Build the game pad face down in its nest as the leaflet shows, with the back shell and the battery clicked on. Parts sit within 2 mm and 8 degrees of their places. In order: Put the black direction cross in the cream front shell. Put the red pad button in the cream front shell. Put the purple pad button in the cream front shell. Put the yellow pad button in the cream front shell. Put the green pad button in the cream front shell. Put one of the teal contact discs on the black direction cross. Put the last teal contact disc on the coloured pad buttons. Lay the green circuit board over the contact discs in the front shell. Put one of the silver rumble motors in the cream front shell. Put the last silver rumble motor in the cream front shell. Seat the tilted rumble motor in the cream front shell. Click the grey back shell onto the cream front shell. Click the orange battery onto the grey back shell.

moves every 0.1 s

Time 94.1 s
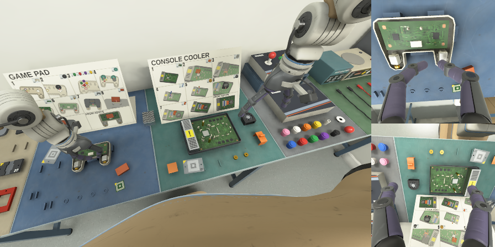C557 R559588325500600500403500475126t500426646i500574647e602492301 L404640305504600501597496525016t500516646i500483646e378536269

L452502486t500495500i500504500
L455502487t500495500i500504500
L464501489t500495500i500504500e487503484
L480500493t500495500i500504500e493505491
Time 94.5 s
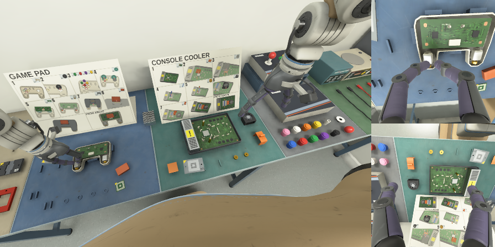C557 R559587325500600500403500475126t500426646i500574647e602492301 L387641300504600501597496525006t500510646i500487646e370536260

Lt500495500i500504500e498503497
Lt500496500i500505500
Li500505500
Li500505500
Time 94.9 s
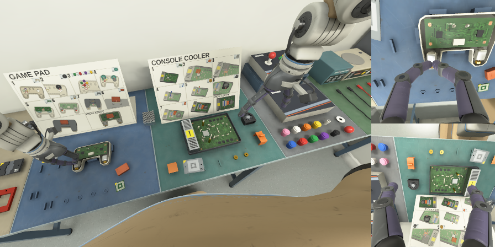C557 R559587325500600500403500475126t500426646i500574647e602492301 L386641300504600502597496525000t500506647i500491647e369537258

L500502499t500498499i500502499
L500506499t500495498i500506497
L501506499
L501504499
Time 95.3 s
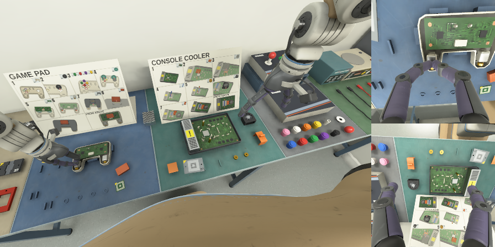C557 R559587325500600500403500475126t500426646i500574647e602492301 L386644300504600501597496525000t500505646i500492647e370538259

L500504499
L500504499t500495498
Lt500494498i500506498
Lt500490495i500511495
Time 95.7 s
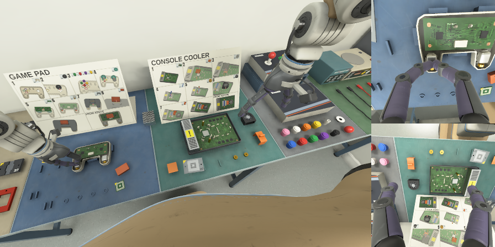C557 R559588325500600500403500475126t500426646i500574647e602492301 L386645300504600502597496525000t500506647i500493646e370539260

L499502498t500487494i500516493
hold
L499501498
hold
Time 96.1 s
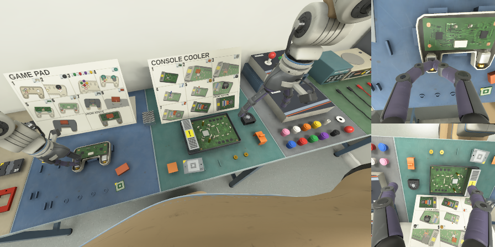C557 R559588325500600500403500475126t500426646i500574647e602492301 L386645300504600502597496525000t500506647i500494645e370539259

hold
L499490498t500490495i500512495
L499481498t500501497i500500498
L500485499t500514499i500488500
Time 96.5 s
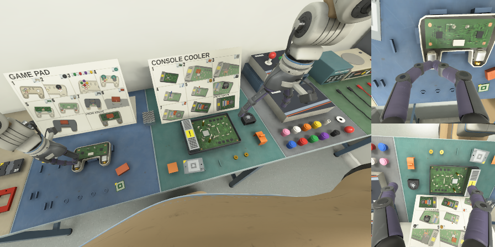C557 R559587325500600500403500475126t500426646i500574647e602492301 L386640300504600502597496525000t500507645i500493645e369537258

L501493499t500518500i500484501
Li500485502
hold
hold
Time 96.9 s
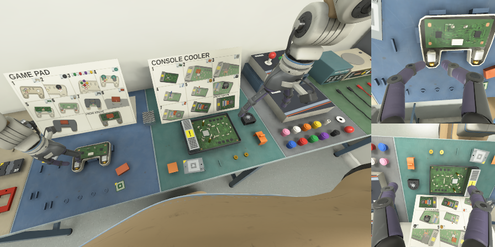C557 R559587325500600500403500475126t500426646i500574647e602492301 L386640300504600502597496525029t500523646i500478647e369536258

L500493499
L500486499
L501478499
L501475499
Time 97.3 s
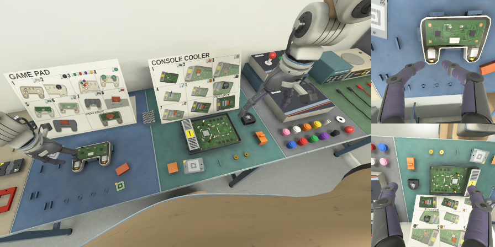C557 R559587325500600500403500475126t500426646i500574647e602492301 L386633300504600502597496525030t500524646i500477647e368533257

L500483499
L500494499499500500500
hold
hold
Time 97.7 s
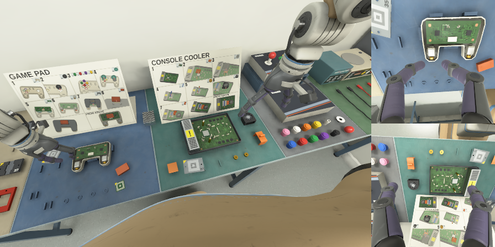C557 R559587325500600500403500475126t500426646i500574647e602492301 L386631300504600501597496525030t500524646i500477647e368531256

hold
B499503497
B496507491
B493513484
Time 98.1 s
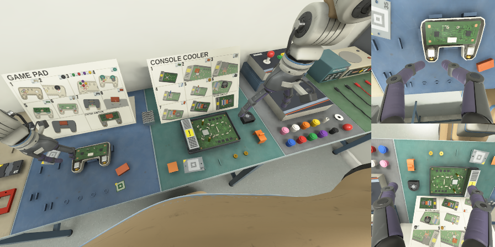C557 R559588324500600500403500475126t500426646i500574647e602492301 L386631300504600501597496525030t500524646i500477647e368531255

B490518478
B488523471
B486529465
B484533460
